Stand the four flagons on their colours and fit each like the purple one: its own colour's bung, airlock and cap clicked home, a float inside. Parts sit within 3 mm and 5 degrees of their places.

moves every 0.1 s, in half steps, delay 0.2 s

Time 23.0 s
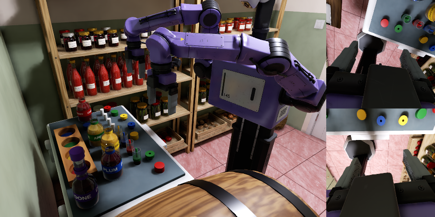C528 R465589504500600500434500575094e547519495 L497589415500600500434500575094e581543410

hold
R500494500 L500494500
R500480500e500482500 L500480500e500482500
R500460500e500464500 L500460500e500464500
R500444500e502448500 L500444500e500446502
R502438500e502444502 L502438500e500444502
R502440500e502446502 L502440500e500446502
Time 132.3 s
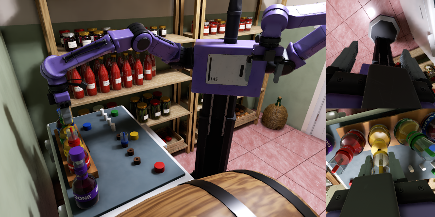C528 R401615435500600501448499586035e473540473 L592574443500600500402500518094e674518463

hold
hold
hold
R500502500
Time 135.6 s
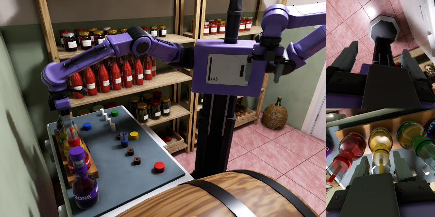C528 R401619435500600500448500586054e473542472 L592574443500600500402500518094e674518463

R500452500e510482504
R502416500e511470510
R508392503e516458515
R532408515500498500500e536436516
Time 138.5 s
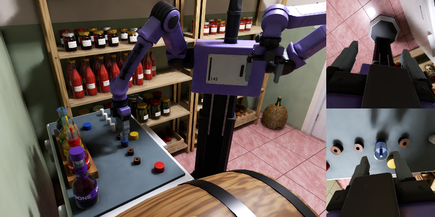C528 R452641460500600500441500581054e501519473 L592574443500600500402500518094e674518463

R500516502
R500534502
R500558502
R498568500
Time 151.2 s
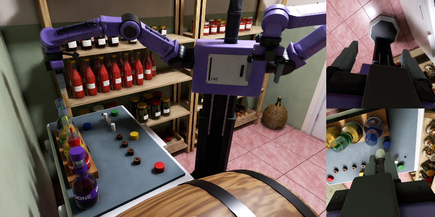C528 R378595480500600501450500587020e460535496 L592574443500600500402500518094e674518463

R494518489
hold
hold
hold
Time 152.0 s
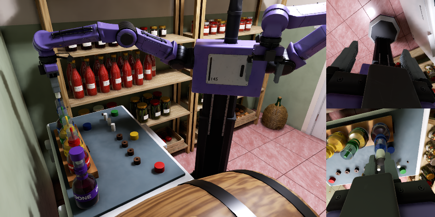C528 R376602477501600500448500586020e458540496 L592574443500600500402500518094e674518463

R500548500
R502532500e502508486
Re504502488
R502504500
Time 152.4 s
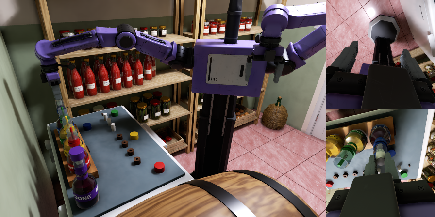C528 R376609477501600500448500586020e457542494 L592574443500600500402500518094e674518463

hold
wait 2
R500500500500500500518
hold
hold
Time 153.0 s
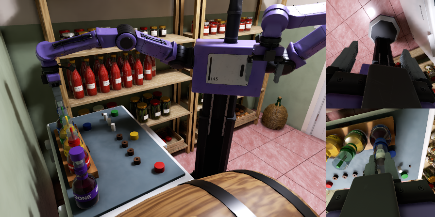C528 R376610477500600500448500586020e457542493 L592574443500600500402500518094e674518463

hold
hold
R500500500
R500488500
R502468502
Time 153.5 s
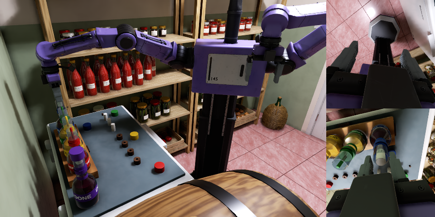C528 R376610477500600500448500586038e457542493 L592574443500600500402500518094e674518463

R512452514500502500500
R532450538500504500500
R552474563502508500500
R566512580500508500500
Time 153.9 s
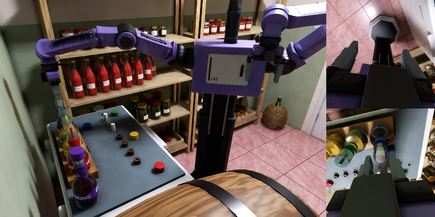C528 R377605478500600500449500586038e459537494 L592574443500600500402500518094e674518463

R569550583500510500500
R566576580500508500500
R562588575502508500500
R561592575502508498500
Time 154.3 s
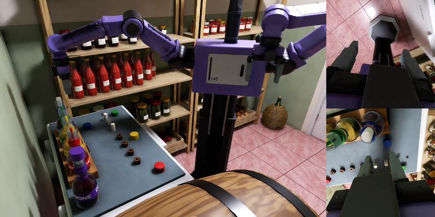C528 R389609492500600499454501589038e468526495 L592574443500600500402500518094e674518463

R561592573502508498500e504496501
R563590573500508500500e497502506
R563590573500508500500
R561590573500508500500
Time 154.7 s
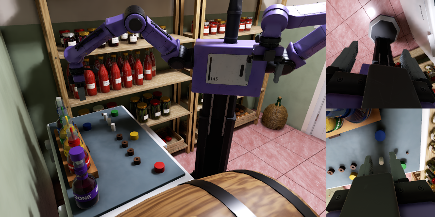C528 R397622503500600500457500590038e469524495 L592574443500600500402500518094e674518463

R559592573500508500500
R557592570500508500500
R551586561500508500500
R537574545
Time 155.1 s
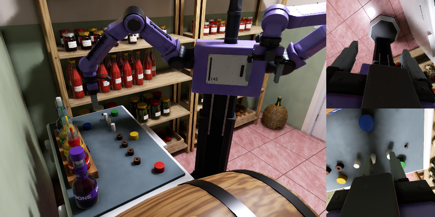C528 R408638515500600500461500592038e466526500 L592574443500600500402500518094e674518463

R522554526
R510530512
R504512503
R502502500
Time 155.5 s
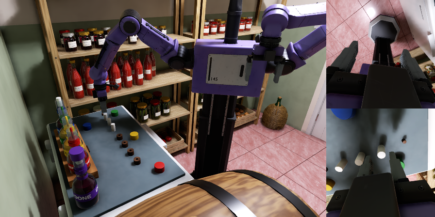C528 R414651522500600500464500593038e462529504 L592574443500600500402500518094e674518463

hold
hold
hold
R498510500
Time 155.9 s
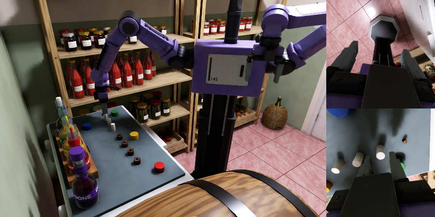C528 R414651522500600500464500593038e461529504 L592574443500600500402500518094e674518463

R498520500
R500528500
R500528500500500500492
R500524498
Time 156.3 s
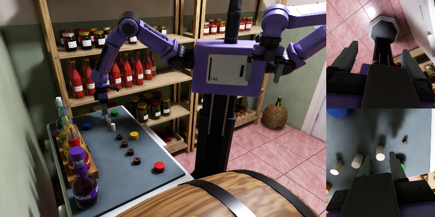C528 R414653523500600500464500593038e460531504 L592574443500600500402500518094e674518463

R500516500
hold
hold
hold
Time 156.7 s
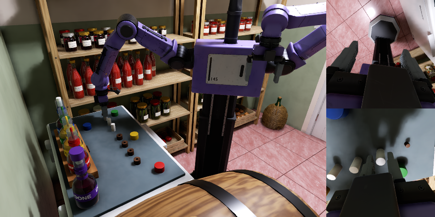C528 R414657522500600500464500593030e459533505 L592574443500600500402500518094e674518463

R500500500500500500487
hold
R500496498
R500478498
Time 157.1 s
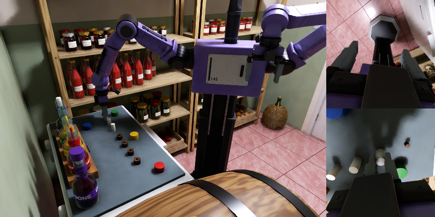C528 R414657522500600500464500593020e459533505 L592574443500600500402500518094e674518463

R499456494500500500496
R491426478
R485408457500498500500
R475402433500494500500e551462448
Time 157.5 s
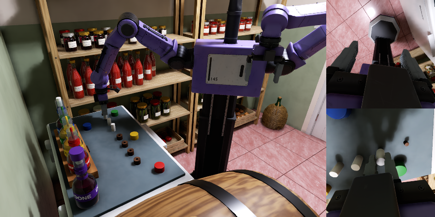C528 R413651521500600500464500593020e461529504 L592574443500600500402500518094e674518463

R469408416500492498500e545474447
R465414407500492498500
R463418403500494500500
R463416405500494500500
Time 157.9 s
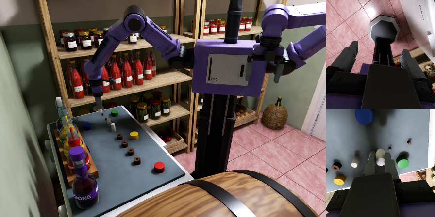C528 R409635509500600500461500592020e469524495 L592574443500600500402500518094e674518463

R465416405500492500500
R465416405500492500500
R465416403500492500500
R463416403500494500500
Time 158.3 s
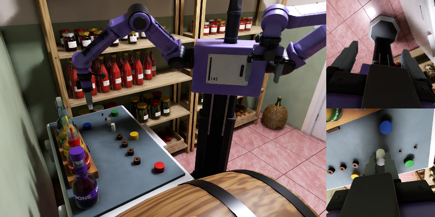C528 R402619491500600501456499590020e474522490 L592574443500600500402500518094e674518463

R463416405500492500500
R463418405498492500500
R463422403498492500500e482526487
R460430398498492500500
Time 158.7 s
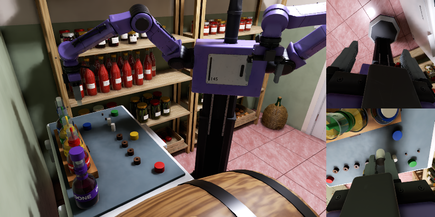C528 R397607476500600501453499588020e475523488 L592574443500600500402500518094e674518463

R461444396500492500500
R468476414
R476506439
R487518469498498502500
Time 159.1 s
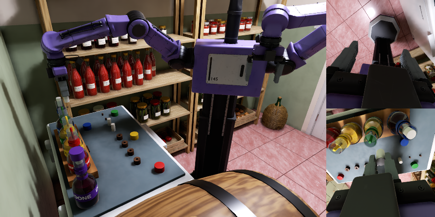C528 R390596460501600501449500586020e469531485 L592574443500600500402500518094e674518463

R494512487
hold
hold
hold
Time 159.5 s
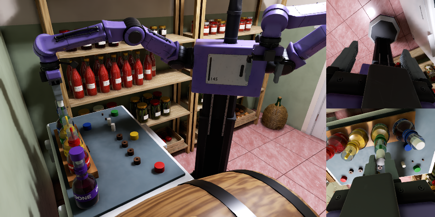C528 R388599456500600500448500586020e467535484 L592574443500600500402500518094e674518463

R498516500
R498534502
R498552502
R500556502
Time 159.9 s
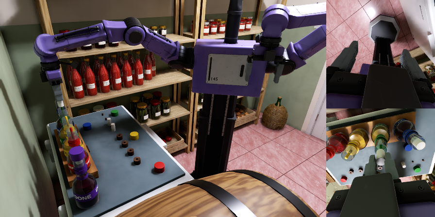C528 R388601455500600500448500586020e467535484 L592574443500600500402500518094e674518463

R500546500
R502532500
hold
hold
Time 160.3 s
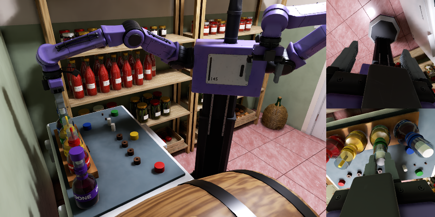C528 R388609456500600500448500586020e466538483 L592574443500600500402500518094e674518463

R500502500
hold
hold
R500502500500500500518
hold
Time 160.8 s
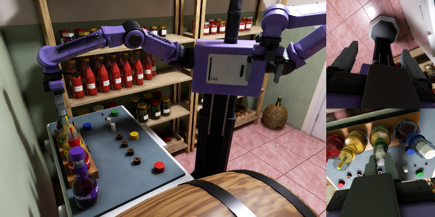C528 R388609456500600500448500586020e466538483 L592574443500600500402500518094e674518463

hold
hold
R500494500
R502476502
R505458507
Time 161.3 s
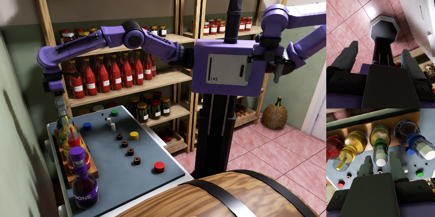C528 R388610456500600500448500586038e466538483 L592574443500600500402500518094e674518463

R521450532500504500500e527454507
R539458559500506500500
R555494584500508500500
R562532593500508500500
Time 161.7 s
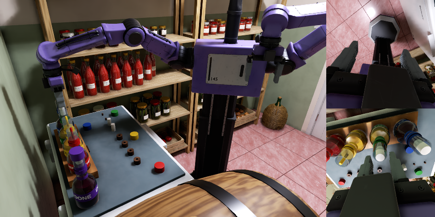C528 R391603460500600500450500586038e470531484 L592574443500600500402500518094e674518463

R562566593502510498500
R556584590502508498500
R553590586502508498500e516486501
R553592584500508500500e508492503
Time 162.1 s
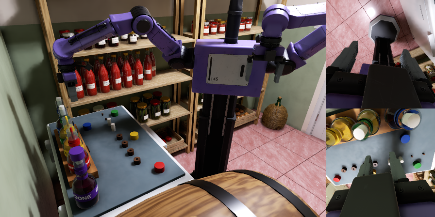C528 R401611475500600500454500589038e477523486 L592574443500600500402500518094e674518463

R555590584500508500500e499496506
R555588584500508500500
R555588584500508500500
R553590586502508500500
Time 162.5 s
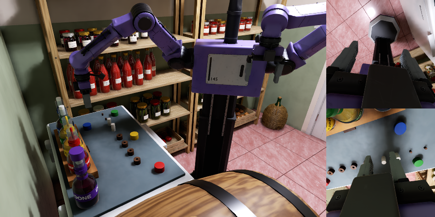C528 R409624487500600500458500591038e477521487 L592574443500600500402500518094e674518463

R553592584502508500500
R550590579502508500500
R540580561500506500500
R528566541
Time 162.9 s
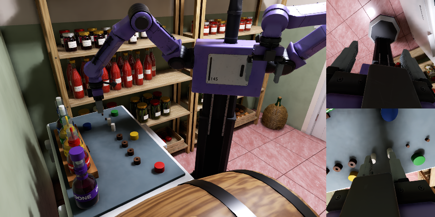C528 R418640502500600500462500592038e472523492 L592574443500600500402500518094e674518463

R515542521
R507522507
hold
hold
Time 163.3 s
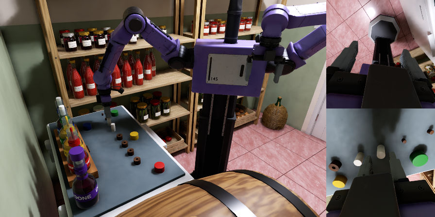C528 R422651509500600500464500593038e467526496 L592574443500600500402500518094e674518463

hold
R500508500
R500520500
R500530500
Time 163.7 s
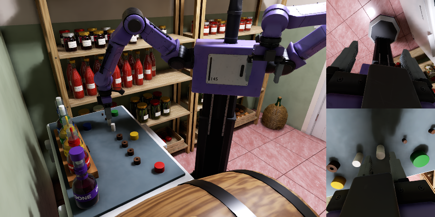C528 R423651508500600500464500593038e467526496 L592574443500600500402500518094e674518463

R500530500500500500491
R500524500
R500514500
R500506500
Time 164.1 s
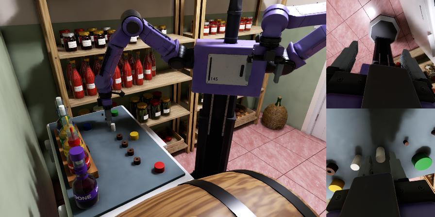C528 R422655509500600500464500593029e464529496 L592574443500600500402500518094e674518463

R500502500
hold
R500500500500500500488
hold
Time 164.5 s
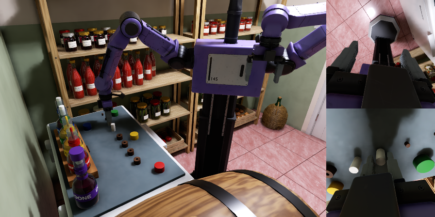C528 R422657508500600500464500593029e464529497 L592574443500600500402500518094e674518463

hold
hold
R500496500500500500496
R500476498e514488488
R499452494
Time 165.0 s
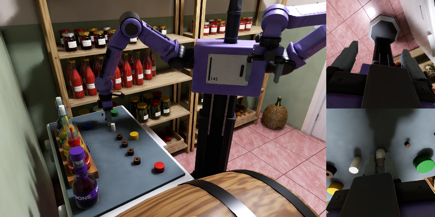C528 R422657508500600500464500593020e464529497 L592574443500600500402500518094e674518463

R492424472
R487406447500498500500
R479402421500496500500
R475408407500492498500
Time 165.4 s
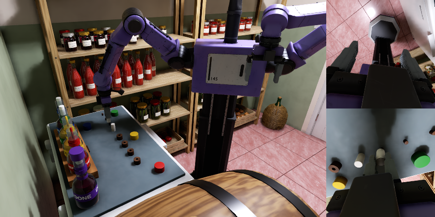C528 R421646505500600500464500593020e470524493 L592574444500600500402500518094e674518463

R472416398500492498500
R469418393500492498500
R469418393500494500500e538498466
R469418393500494500500e531502471
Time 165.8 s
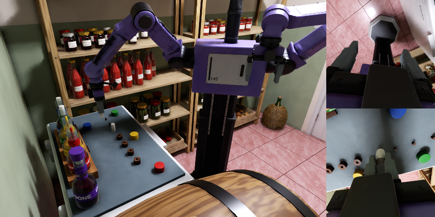C528 R416629486500600501459499591020e480521486 L592574443500600500402500518094e674518463

R471418394498492500500e522504475
R471416394498492500500
R471418394498492500500
R469418393500492500500
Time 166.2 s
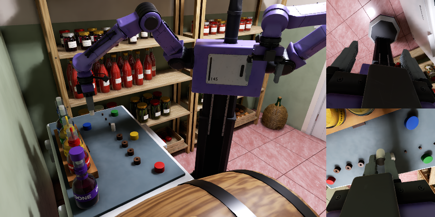C528 R411615468500600500455500589020e484521481 L592574443500600500402500518094e674518463

R469418393500492500500
R469420392
R468426389498494500500
R467442391498494500500
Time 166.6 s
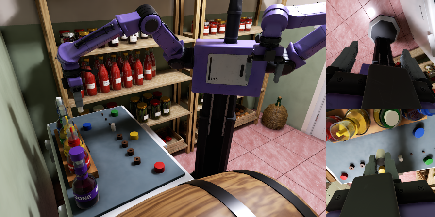C528 R407603452500600501452500588020e482524479 L592574443500600500402500518094e674518463

R472474410498492502500
R480508436
R489522466
hold
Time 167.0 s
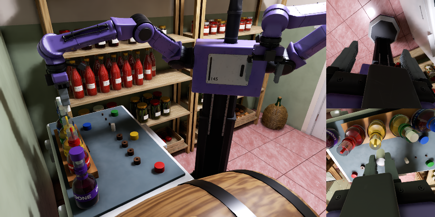C528 R402598436500600500449500586020e475533477 L592574443500600500402500518094e674518463

R500504498500500500500
hold
hold
hold
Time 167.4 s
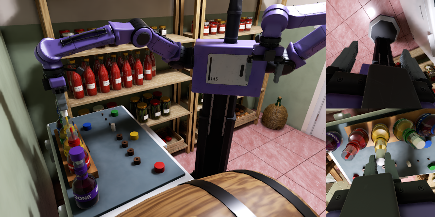C528 R401599435500600500449500586020e474535476 L592574443500600500402500518094e674518463

R500514500
R500530500
R500548500e503518484
R500556500
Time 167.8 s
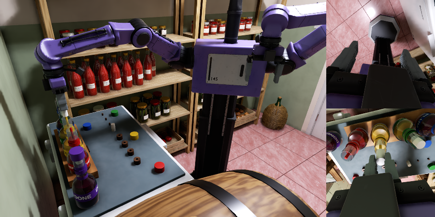C528 R401601435500600500449500586020e474535476 L592574443500600500402500518094e674518463

R500548500
R500532500
hold
hold
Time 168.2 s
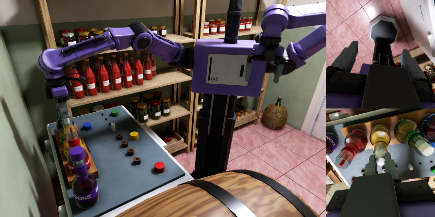C528 R401609435500600500449500586020e474538473 L592574443500600500402500518094e674518463

hold
R500500500
hold
R500500500500500500518
R500500500
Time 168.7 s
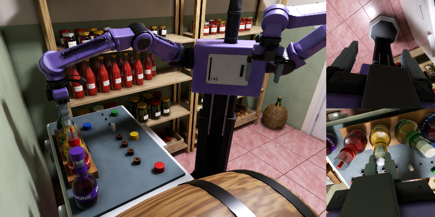C528 R401609435500600500449500586020e474538473 L592574443500600500402500518094e674518463

hold
hold
R500496500
R502474502
R504452511
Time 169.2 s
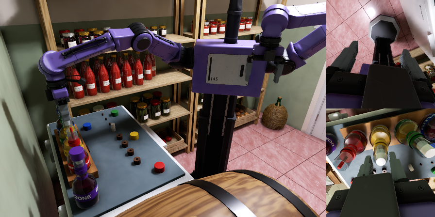C528 R401609435500600500449500586038e474538473 L592574443500600500402500518094e674518463

R519448542500502500500
R536466577
R550504604500504500500
R552540612500504500500e556438517
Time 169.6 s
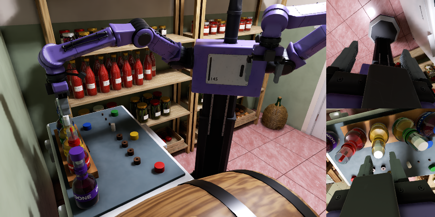C528 R404603440500600500449500586038e478531476 L592574443500600500402500518094e674518463

R550570612
R547586607502504500500
R547592605502504500500
R548592603
